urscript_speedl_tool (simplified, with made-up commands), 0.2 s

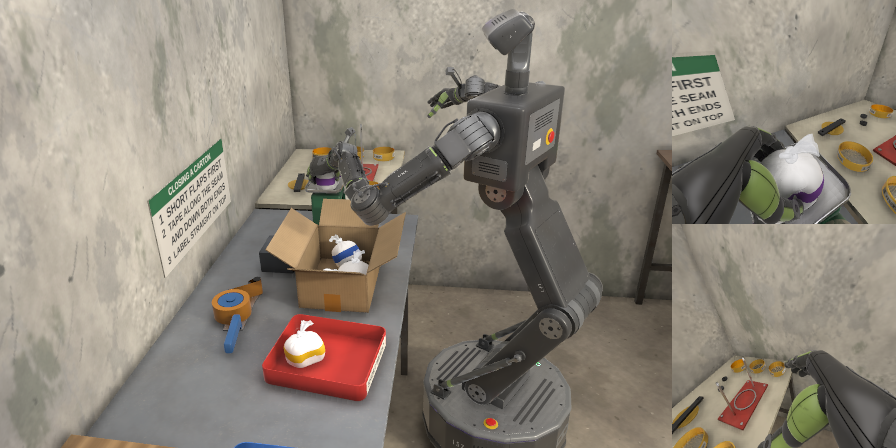R 330 598 2132, -71 67 22, 18 -13 98, 96, tips 15 -14 122, 21 108 124, 4 108 124, -12 108 121, -28 106 101. L -76 744 1866, 10 81 58, 93 13 -34, 58, tips 14 -6 124, 21 -79 125, 4 -78 126, -13 -79 122, -28 -73 109. Base. Camera 959, -2 45 89, 100 5 0

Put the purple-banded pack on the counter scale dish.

right: speedl(in_tool([0.000, 0.000, 0.000, 0.00, 0.00, 0.00]), a=5)
right: rq_move(0)
right: set_thumb([0.000, 0.000, 0.000])
right: set_index([0.000, 0.000, 0.000])
right: set_middle([0.000, 0.000, 0.000])
right: set_ring([0.000, 0.000, 0.000])
right: set_little([0.000, 0.000, 0.000])
left: speedl(in_tool([-0.001, -0.002, 0.002, 0.00, 0.00, 0.00]), a=5)
left: rq_move(143)
left: set_thumb([0.002, -0.032, -0.003])
left: set_index([0.000, 0.019, -0.001])
left: set_middle([0.005, 0.009, -0.002])
left: set_ring([0.000, 0.000, 0.000])
left: set_little([0.000, 0.000, 0.000])
set_base([0.000, 0.000, 0.00])
